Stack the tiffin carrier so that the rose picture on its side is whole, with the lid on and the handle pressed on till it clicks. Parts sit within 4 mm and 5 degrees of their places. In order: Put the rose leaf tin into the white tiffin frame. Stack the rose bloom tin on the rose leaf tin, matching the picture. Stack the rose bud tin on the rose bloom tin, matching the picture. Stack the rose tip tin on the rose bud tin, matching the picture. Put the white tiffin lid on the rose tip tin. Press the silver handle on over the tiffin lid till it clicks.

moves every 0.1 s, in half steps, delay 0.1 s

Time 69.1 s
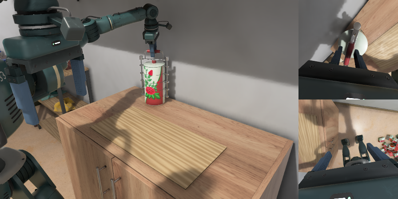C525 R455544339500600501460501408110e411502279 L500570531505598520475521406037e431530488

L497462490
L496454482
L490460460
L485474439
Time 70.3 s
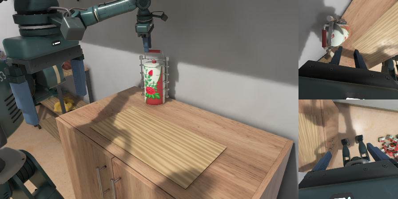C525 R455544339500600501460501408110e411502279 L493557505506598521475522406037e417522488

hold
hold
hold
hold
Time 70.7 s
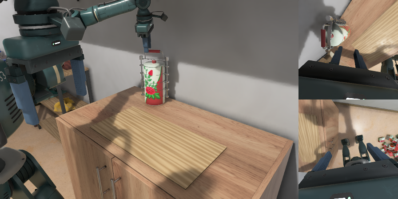C525 R455544339500600501460501408110e411502279 L493557504505598520475521406037e417522488

hold
hold
hold
hold
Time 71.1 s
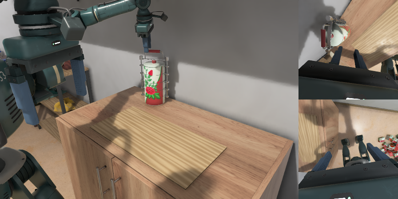C525 R455544339500600501460501408110e411502279 L493557504505598520475521406037e417522488

hold
hold
hold
hold
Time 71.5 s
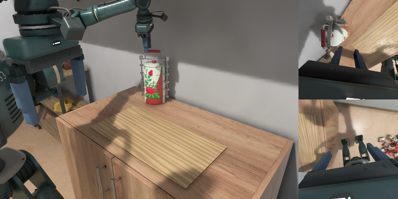C525 R455544339500600501460501408110e411502279 L493557504505598520475521406037e417522488

done
